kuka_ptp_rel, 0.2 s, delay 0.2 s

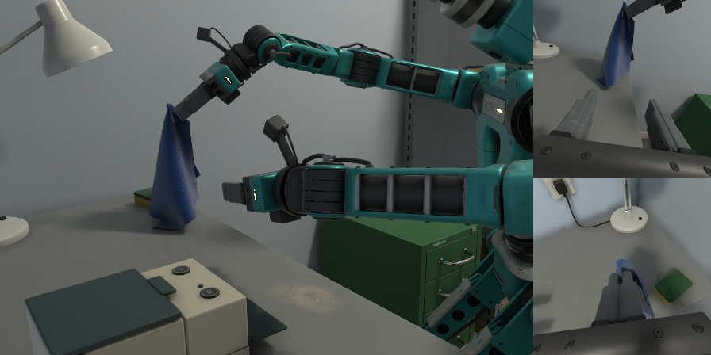R joints 102 4 -85 55 -112 55 31, 692 56 1031, 74 32 -60, 44 -90 5, 4. L joints 79 83 -87 107 -18 25 -79, 513 265 940, 63 -75 -21, -76 -64 0, 65. Torso joints 60. Camera 346 1008 1161, 18 -95 -26, -98 -18 -3

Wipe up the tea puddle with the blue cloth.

R: PTP_REL {A1 -3.72, A2 1.29, A3 -1.70, A4 3.26, A5 -5.08, A6 -2.33, A7 6.33}
R: GRIP(0.0)
L: PTP_REL {A1 0.05, A2 -0.02, A3 -0.02, A4 0.04, A5 -0.12, A6 -0.05, A7 0.12}
